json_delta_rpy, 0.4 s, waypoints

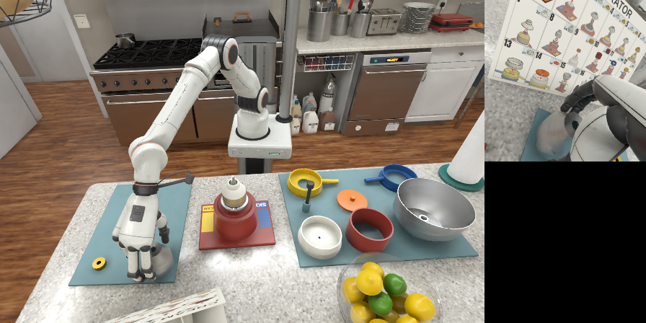R 771 -234 972, 1 0 -100, 100 -9 1, 93, tips 21 9 177, 34 122 178, 9 123 178, -14 57 94, -30 56 84. Base. Camera 1152 64 1653, -76 -9 -64, -9 100 -3

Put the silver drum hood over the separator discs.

{"arm": {"position": {"x": 0.1, "y": -0.1, "z": -0.1}, "grip": 0.46, "thumb": {"thumb_x": 0.5, "thumb_y": 17.0, "thumb_z": -0.4}, "index": {"index_x": -0.4, "index_y": -13.0, "index_z": 0.1}, "middle": {"middle_x": 0.0, "middle_y": -12.7, "middle_z": -0.9}, "ring": {"ring_x": 0.0, "ring_y": 0.0, "ring_z": -2.5}, "little": {"little_x": 1.0, "little_y": 0.0, "little_z": -2.5}}}
